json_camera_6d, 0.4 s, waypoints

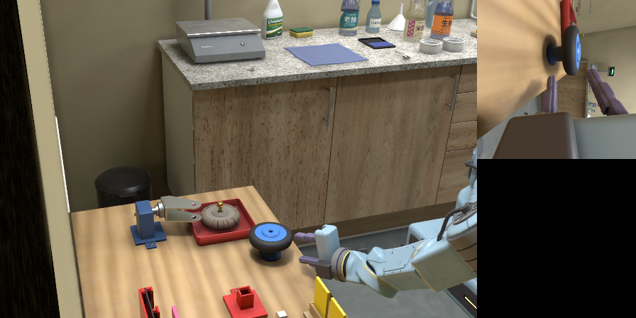R 145 214 1260, -71 -3 70, -20 -95 -24, 44. Base. Camera 795, 2 -89 -45
{"arm": {"position": [0.145, 0.214, 1.260], "rotation": [-0.672, 0.315, -0.671, -0.200, -0.949, -0.245], "gripper": 0.044}, "base": [0.000, 0.000, 0.000]}

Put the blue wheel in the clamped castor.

{"arm": {"position": [0.112, 0.203, 1.289], "rotation": [-0.673, 0.315, -0.669, -0.203, -0.949, -0.242], "gripper": 0.044}, "base": [0.000, 0.000, 0.000]}
